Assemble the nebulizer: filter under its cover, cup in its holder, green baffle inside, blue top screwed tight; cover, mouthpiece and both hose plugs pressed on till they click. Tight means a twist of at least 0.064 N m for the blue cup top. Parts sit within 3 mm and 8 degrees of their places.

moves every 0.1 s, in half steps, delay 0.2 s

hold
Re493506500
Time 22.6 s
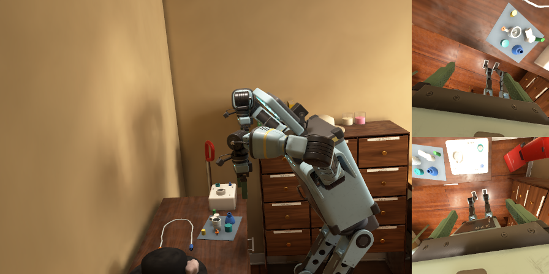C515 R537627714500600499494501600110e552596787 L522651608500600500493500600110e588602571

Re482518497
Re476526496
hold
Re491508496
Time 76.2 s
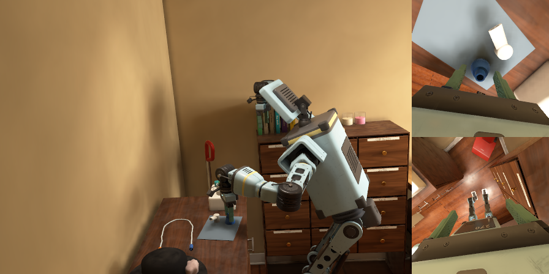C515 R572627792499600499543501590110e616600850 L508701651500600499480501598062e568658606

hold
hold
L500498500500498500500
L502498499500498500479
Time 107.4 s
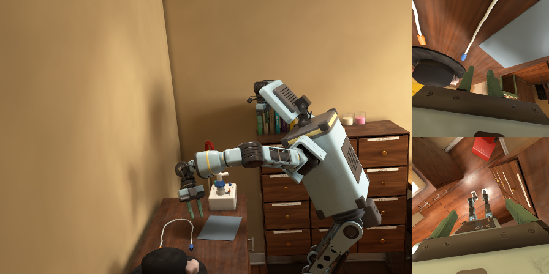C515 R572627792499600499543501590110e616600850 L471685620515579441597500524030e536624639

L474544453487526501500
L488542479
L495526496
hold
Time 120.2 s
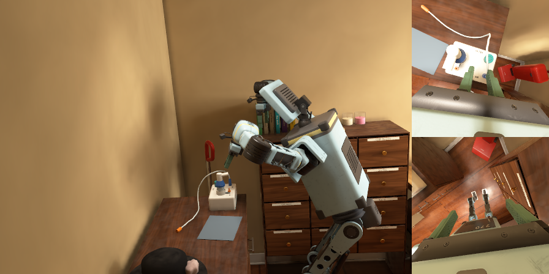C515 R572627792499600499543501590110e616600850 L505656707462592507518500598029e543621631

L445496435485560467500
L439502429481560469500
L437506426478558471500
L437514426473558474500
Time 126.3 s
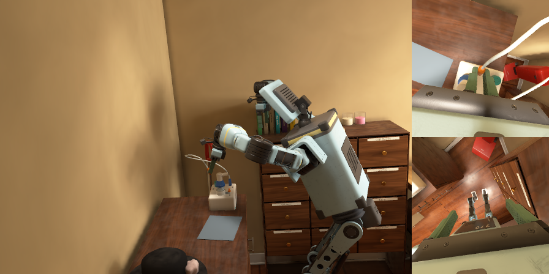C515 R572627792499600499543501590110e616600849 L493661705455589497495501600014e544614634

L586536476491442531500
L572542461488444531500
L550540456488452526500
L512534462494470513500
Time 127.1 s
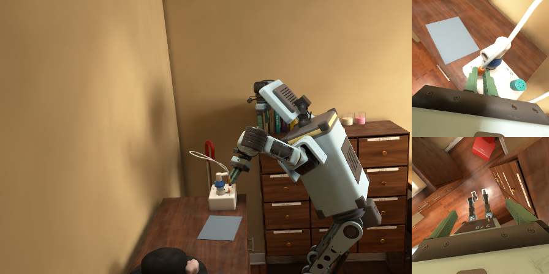C515 R572627791499600499543501590110e616600849 L511674695442571460444500583014e541607645

hold
hold
hold
hold
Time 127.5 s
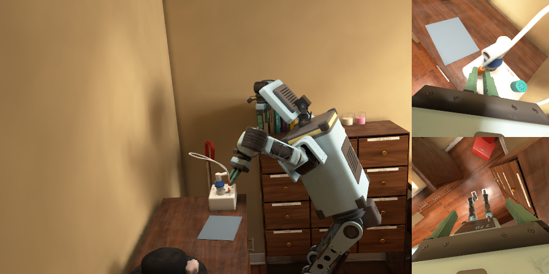C515 R572627792499600499543501590110e616600850 L511674695441571460444500583014e541607645

hold
hold
hold
hold
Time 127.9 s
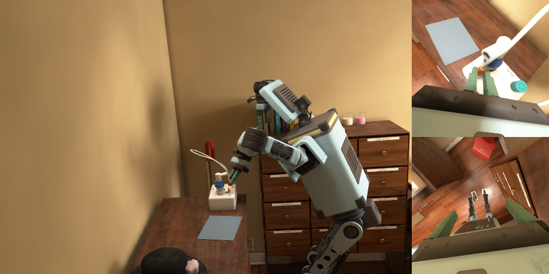C515 R572627792499600499543501590110e616600849 L511674695442571460444500583014e541607645

hold
hold
hold
hold
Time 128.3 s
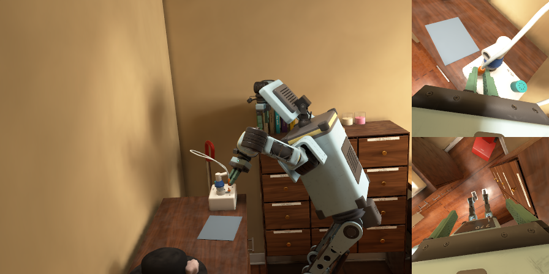C515 R572627792499600499543501590110e616600849 L511674695442571460444500583014e541607645

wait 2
L500502500
L499504498
L496508498
L495510496
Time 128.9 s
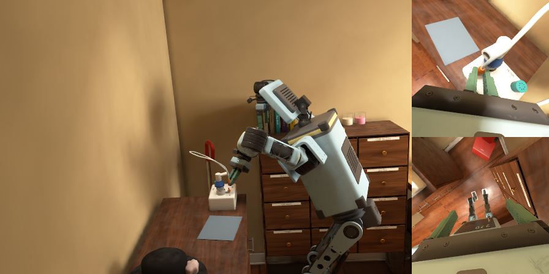C515 R572627792499600499543501590110e616600849 L511674695441571460444500583014e541607645

L495510496
L496510498
L498510497
L499510498
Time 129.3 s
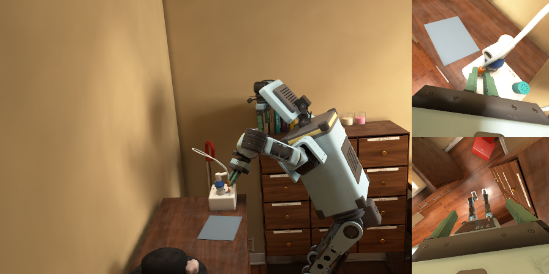C515 R572627792499600499543501590110e616600849 L510676694441571460444500583014e540608645

L500510500
L500512500
L500510500
hold
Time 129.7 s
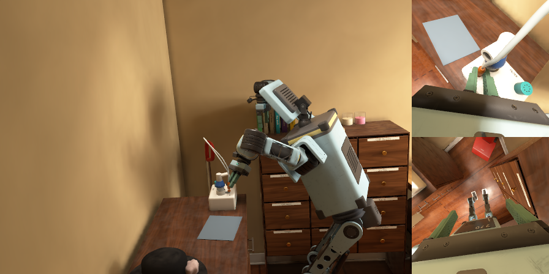C515 R572627792499600499543501590110e616600849 L511678694441570460444500583014e540609645

L499506498501500497500
hold
hold
L499510498
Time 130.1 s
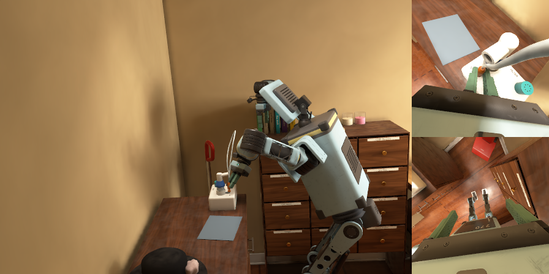C515 R572627792499600499543501590110e616600850 L511678694441570460444500583014e539609646

L499516498e493512500
L499518498e491514501
L499520498
L499522498
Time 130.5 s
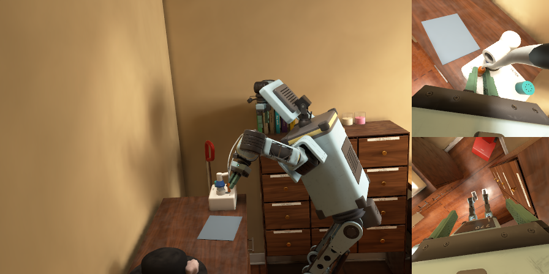C515 R572627792499600499543501590110e616600850 L511679694441570460444500583014e539610646

L499526498
L498530497
L498534497
hold
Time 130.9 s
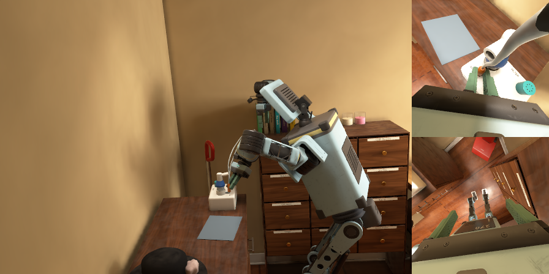C515 R572627792499600499543501590110e616600850 L511681694440569459444500583014e538610647

hold
hold
L499520498
L499512498
L499506498
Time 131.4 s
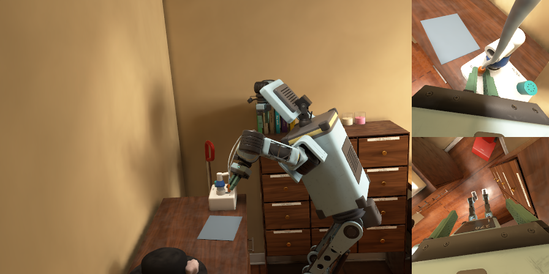C515 R572627792499600499543501590110e616600850 L511681694440568459444499583014e537610647

L500500500
hold
L500500500
hold
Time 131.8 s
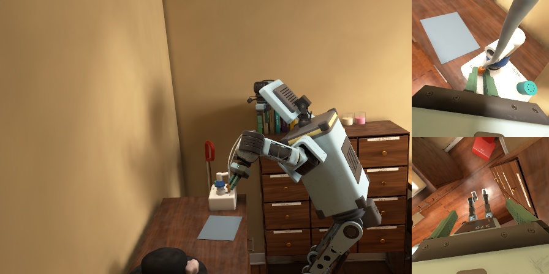C515 R572627792499600499543501590110e616600850 L510681694441571460444500583014e538610646

hold
L500500500500500500515
hold
hold
hold
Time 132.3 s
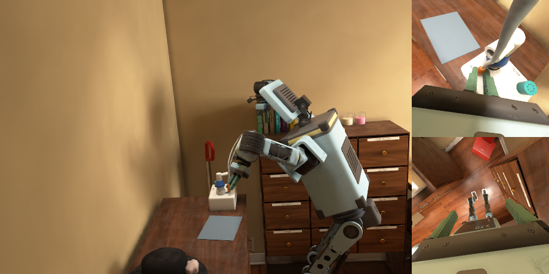C515 R572627792499600499543501590110e616600849 L510681694442571460444500583021e538610646

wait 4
B499499500
B498497500
B497496500
B497496500
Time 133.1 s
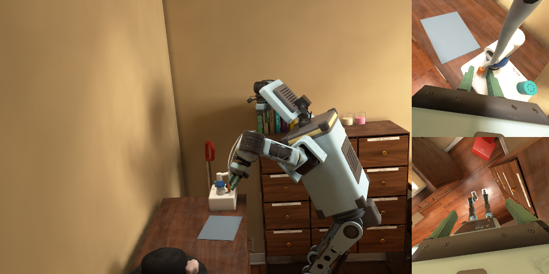C515 R572627792499600499543501590110e616600850 L511681694442571460444500583029e539610646

B497496500
B496495500
B496495500
B495494500
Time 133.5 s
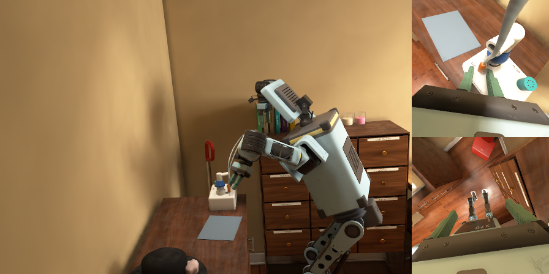C515 R574627793499600499543501590110e619600851 L513681695442571460444500583029e541610647

B495493500
B494493500
B494493500
B494492500
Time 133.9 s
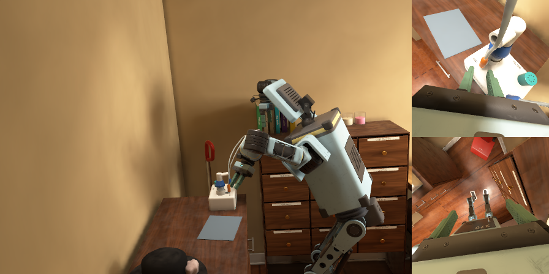C515 R578627795499600499543501590110e622600852 L516681697442571460444500583029e544610649

B494491500
B494491500
B494492500
B493492500
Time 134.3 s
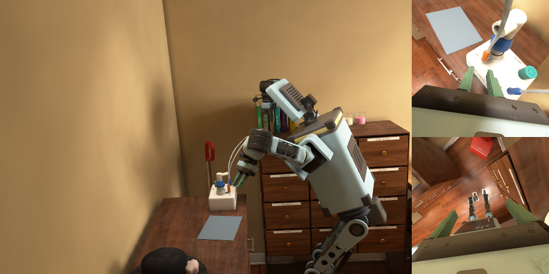C515 R582627797499600499543501590110e626600855 L520681699442571460444500583029e548610651

B493491500
B493491500
B494492500
B494492500
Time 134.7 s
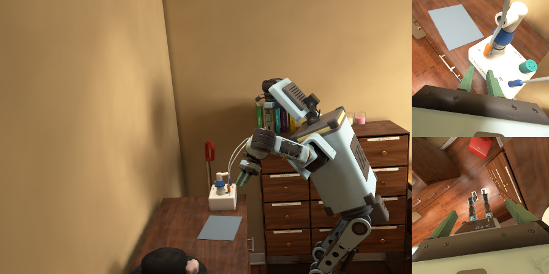C515 R587627799499600499543501590110e630600857 L525681702442571460444500583029e552610653

B494492500
B494492500
B495493500
B495494500
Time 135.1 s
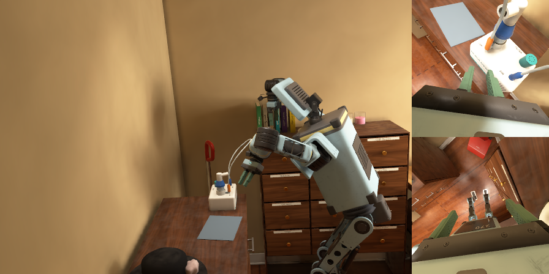C515 R590627801499600499543501590110e634600859 L528681703442571460444500583029e556610655

B495494500
B495494500
B496495500
B497496500
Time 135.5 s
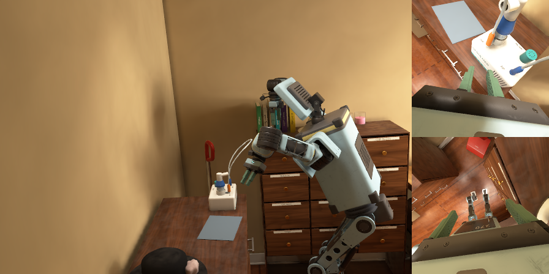C515 R593627802499600499543501590110e637600860 L531681705442571460444500583029e559610657

B497496500
hold
B499498500
B499498500
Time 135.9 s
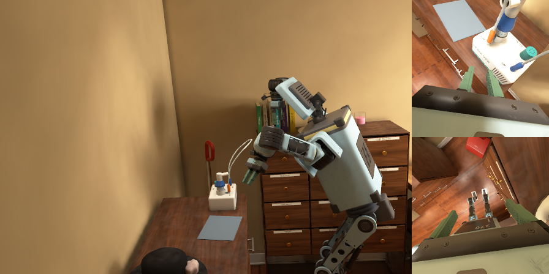C515 R595627803499600499543501590110e639600861 L533681706442571460444500583029e561610658

hold
hold
hold
hold
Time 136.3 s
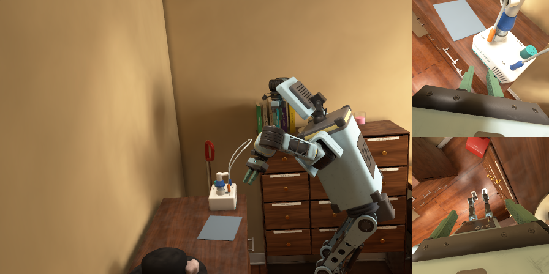C515 R595627804499600499543501590110e639600862 L534681706442571460444500583029e561610658

hold
hold
hold
hold
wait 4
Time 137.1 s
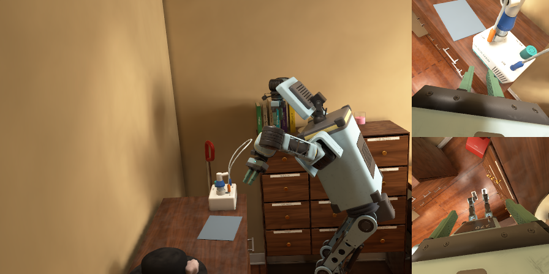C515 R595627804499600499543501590110e639600861 L534681706442571460444500583029e561610658

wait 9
B498500500
B488499500
B472498500
B458497501
B452496501
B455496501
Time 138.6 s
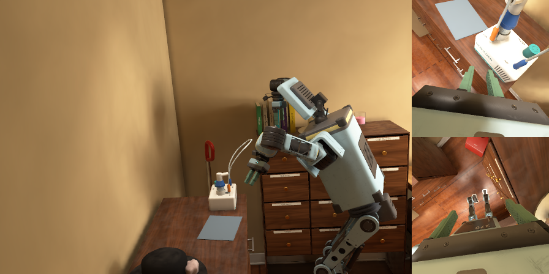C515 R603628800500600499543501590110e648600858 L542681703442571460444501583029e571610654

B467498500
B484499500
hold
hold
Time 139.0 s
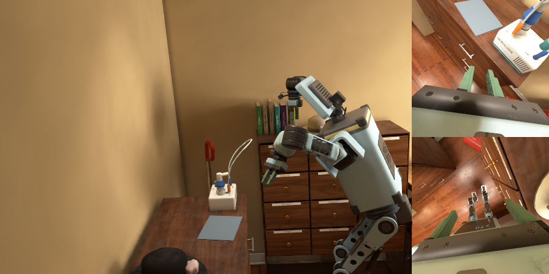C515 R620627794499600499542501591110e662600852 L558680697441571460444500583029e585610649

hold
hold
hold
hold
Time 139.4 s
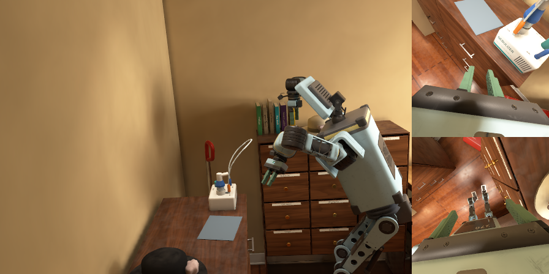C515 R618627795499600499542501591110e662600853 L557681697442571460444500583029e585610649

hold
hold
hold
hold
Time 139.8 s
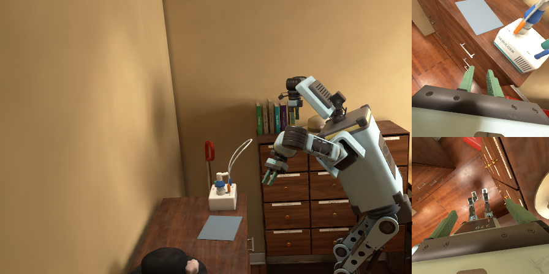C515 R618627795499600499542501591110e662600853 L557681697442571460444500583029e585610649

hold
hold
hold
hold
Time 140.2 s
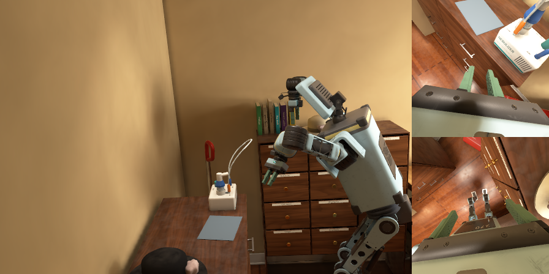C515 R618627795499600499542501591110e662600853 L557681697442571460444500583029e585610649

hold
hold
hold
hold
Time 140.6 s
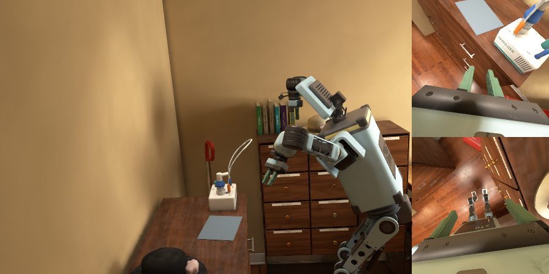C515 R618627795499600499542501591110e662600853 L557681697442571460444500583029e585610649

hold
hold
hold
hold
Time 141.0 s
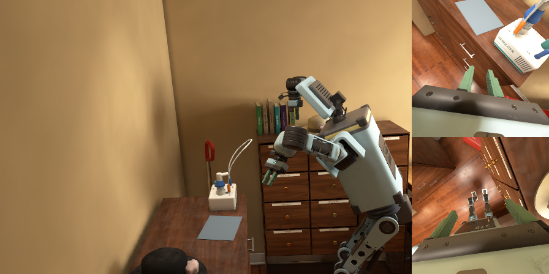C515 R618627795499600499542501591110e662600853 L557681697442571460444500583029e585610649

done
